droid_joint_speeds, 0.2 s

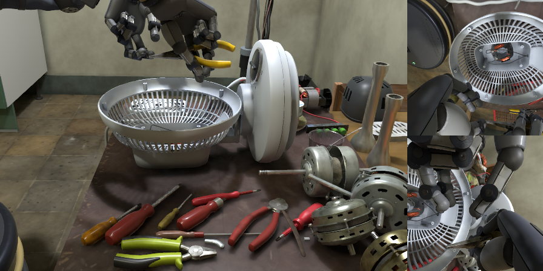R joints 113 14 -112 75 86 -52 -3, 679 -23 196, 38 -39 -84, 52 84 -15, 0, tips 16 48 120, 24 51 126, 6 49 121, -10 42 54, -22 41 50. L joints 81 32 -60 85 -76 83 1, 592 32 229, 37 -87 -33, 50 -11 86, 18, tips 15 -30 124, 24 -63 125, 6 -63 125, -10 -40 66, -21 -39 60. Torso joints 292. Camera 666 -646 396, 3 89 -45, 100 -2 2

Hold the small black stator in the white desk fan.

[0.00, 0.00, 0.00, 0.00, 0.00, 0.00, 0.00, 1.00, 0.000, 0.000, 0.000, 0.000, 0.000, 0.000, 0.000, 0.000, 0.000, 0.000, 0.000, 0.000, 0.000, 0.000, 0.000, 0.12, -0.03, -0.14, 0.19, -0.42, -0.04, -0.24, 0.82, 0.000, 0.000, 0.000, 0.000, 0.000, 0.000, 0.000, 0.000, 0.000, 0.000, 0.000, 0.000, 0.000, 0.000, 0.000, 0.000]
